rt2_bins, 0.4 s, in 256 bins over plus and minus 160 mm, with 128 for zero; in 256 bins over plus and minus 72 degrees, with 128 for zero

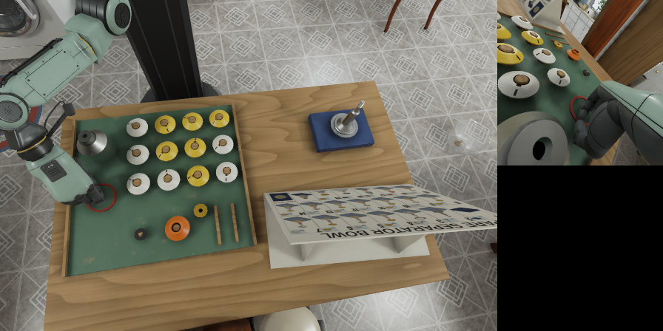R 583 -157 4, 0 0 -100, 89 46 0, 0, tips 23 44 128, 25 64 129, 8 54 77, -13 51 69. Base. Camera 821 173 707, -34 11 -94, 15 99 6

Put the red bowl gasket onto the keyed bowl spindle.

0 128 128 149 128 128 128 255 128 129 128 128 127 128 128 128 128 128 128 128 128 128 128
